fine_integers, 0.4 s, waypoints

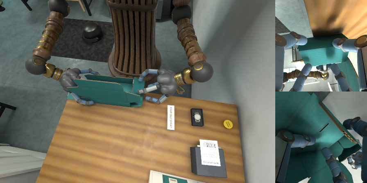R 622 -82 838, -1 74 -67, 0 67 74, 27, tips 0 -31 176, 81 -2 180, 0 15 179, -78 2 178. L 596 199 880, 11 -78 -61, 76 46 -45, 81, tips 0 51 179, 59 1 178, 0 -50 179, -50 0 179. Base. Camera 881 234 1531, -38 -10 -92, -17 98 -4
62189,-8219,83792,82,-28657,-12778,2658,0,-3131,17564,8149,-166,18045,14,1488,17933,-7835,161,17830,59557,19934,88001,9871,22631,-10348,8084,0,5058,17857,5875,136,17842,-32,-4986,17887,-4991,-29,17869,0,0,0

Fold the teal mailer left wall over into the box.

62126,-7992,82968,25,-28517,-12994,5342,0,-5832,18368,7430,-116,18069,14,1550,17929,-7300,174,17822,59619,19390,86995,9815,22526,-10496,8145,0,5043,17862,5113,0,17853,-14,-5023,17856,-5021,-31,17863,2,-7,2
